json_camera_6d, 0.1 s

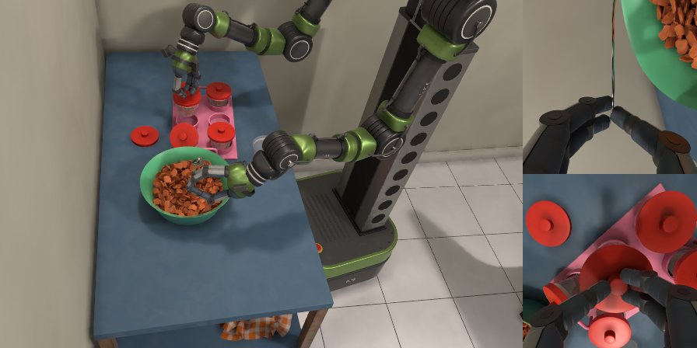R -234 -249 1414, -11 66 75, 49 -62 61, 10, tips 0 -7 143, 12 20 146, -12 19 145. L -168 29 1130, -99 10 1, 10 89 45, 0, tips 0 9 144, 12 -5 146, -12 -6 146. Base. Camera 1839, 11 -66 -75
{"right": {"position": [-0.234, -0.249, 1.414], "rotation": [-0.865, -0.432, 0.254, 0.489, -0.619, 0.614], "gripper": 0.010, "thumb": [0.000, -0.007, 0.143], "index": [0.012, 0.020, 0.146], "middle": [-0.012, 0.019, 0.145]}, "left": {"position": [-0.168, 0.029, 1.130], "rotation": [-0.033, -0.450, 0.893, 0.096, 0.887, 0.451], "gripper": 0.000, "thumb": [0.000, 0.009, 0.144], "index": [0.012, -0.005, 0.146], "middle": [-0.012, -0.006, 0.146]}, "base": [0.000, 0.000, 0.000]}

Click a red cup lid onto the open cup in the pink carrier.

{"right": {"position": [-0.234, -0.245, 1.418], "rotation": [-0.866, -0.431, 0.255, 0.489, -0.619, 0.614], "gripper": 0.000, "thumb": [0.000, 0.017, 0.128], "index": [0.012, -0.003, 0.137], "middle": [-0.012, -0.004, 0.136]}, "left": {"position": [-0.168, 0.029, 1.130], "rotation": [-0.032, -0.451, 0.892, 0.097, 0.887, 0.452], "gripper": 0.000, "thumb": [0.000, -0.017, 0.128], "index": [0.012, 0.016, 0.134], "middle": [-0.012, 0.018, 0.132]}, "base": [0.000, 0.000, 0.000]}
